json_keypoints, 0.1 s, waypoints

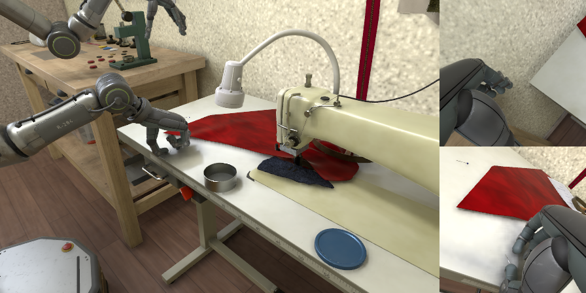R 606 -158 -4, 5 1 -100, 98 19 5, 9, tips 21 37 128, 21 75 129, 8 52 88, -12 48 79, -26 47 71. L 729 267 254, 0 0 -100, -100 0 0, 114, tips 18 13 147, 25 -124 148, 5 -124 149, -15 -125 145, -33 -123 122. Camera 464 -863 414, 33 80 -50, 92 -40 -4
{"right": {"points": [600.0, -159.2, 115.9, 591.6, -160.9, -4.6, 620.1, -155.3, -3.2], "thumb": [20.6, 36.5, 128.0], "index": [20.9, 75.3, 129.4], "middle": [7.5, 51.7, 88.3], "ring": [-11.7, 48.0, 78.8], "little": [-25.7, 46.6, 70.9]}, "left": {"points": [729.2, 266.6, 373.6, 661.8, 266.7, 253.7, 796.0, 266.7, 253.4], "thumb": [17.9, 12.6, 147.0], "index": [25.1, -124.1, 148.4], "middle": [4.7, -124.5, 149.1], "ring": [-14.9, -125.3, 144.6], "little": [-33.4, -123.0, 122.4]}}

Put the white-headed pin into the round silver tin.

{"right": {"points": [599.9, -159.5, 109.2, 591.4, -161.1, -11.4, 620.3, -155.5, -9.9], "thumb": [20.6, 36.6, 128.1], "index": [21.4, 74.9, 129.3], "middle": [7.4, 51.7, 89.2], "ring": [-11.8, 47.9, 79.5], "little": [-25.2, 46.3, 71.5]}, "left": {"points": [729.0, 266.3, 373.7, 661.8, 266.4, 253.8, 796.0, 266.4, 253.6]}}
